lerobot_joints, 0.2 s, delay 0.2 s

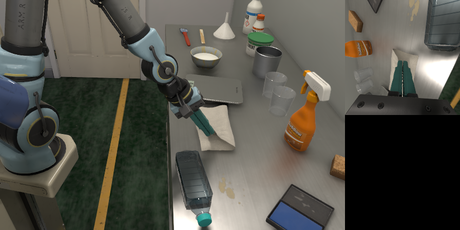R joints 22 12 -44 141 -15 -4 -63, 341 -547 68, 15 -56 -81, -21 79 -58, 2. Torso joints 640. Camera -289 -537 589, 79 12 -61, 18 -98 5
{"j1.pos": 21.6, "j2.pos": 11.6, "j3.pos": -44.5, "j4.pos": 140.5, "j5.pos": -15.0, "j6.pos": -4.0, "j7.pos": -62.6, "grip.pos": 2, "t1.pos": 639.6}

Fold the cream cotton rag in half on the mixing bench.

{"j1.pos": 42.9, "j2.pos": 9.7, "j3.pos": -25.4, "j4.pos": 142.2, "j5.pos": -23.6, "j6.pos": -2.9, "j7.pos": -60.4, "grip.pos": 4, "t1.pos": 639.6}
